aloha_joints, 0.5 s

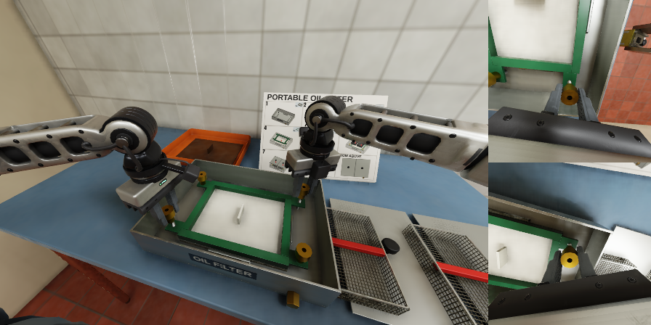R joints 95 14 -91 81 -86 91 -145, 472 -20 85, 0 0 -100, 54 -84 0, 28. L joints 90 78 -83 138 -85 95 146, 292 273 85, 0 0 -100, -100 6 0, 28. Torso joints 412. Base. Head 19 36. Camera 123 29 402, 77 26 -58, 32 -95 0
[1.564, 1.369, -1.442, 2.403, -1.481, 1.656, 2.547, 0.26, 1.649, 0.252, -1.589, 1.422, -1.494, 1.585, -2.537, 0.26, 0.412, 0.000, 0.000, 0.000, 0.331, 0.620]

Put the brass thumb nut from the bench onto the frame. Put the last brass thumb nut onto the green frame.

[1.542, 1.372, -1.456, 2.406, -1.509, 1.635, 2.546, 0.00, 1.635, 0.251, -1.598, 1.419, -1.505, 1.572, -2.541, 0.17, 0.412, 0.000, 0.000, 0.000, 0.330, 0.620]
